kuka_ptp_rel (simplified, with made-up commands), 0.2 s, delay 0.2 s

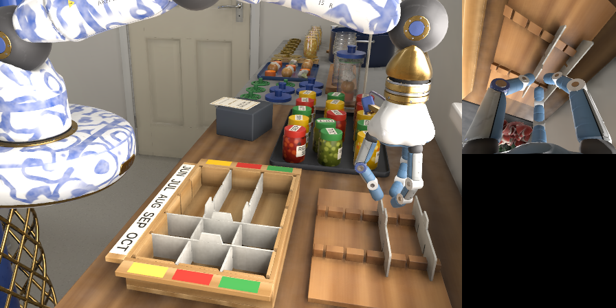R joints -4 66 -18 41 17 74 -8, 700 -25 97, -1 0 -100, 100 0 -1, 18, tips 0 -17 147, 15 9 147, -15 9 146. Torso joints 581. Base. Camera 611 -691 427, -22 89 -39, 97 24 0

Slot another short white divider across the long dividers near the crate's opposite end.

GRIP(19.0)
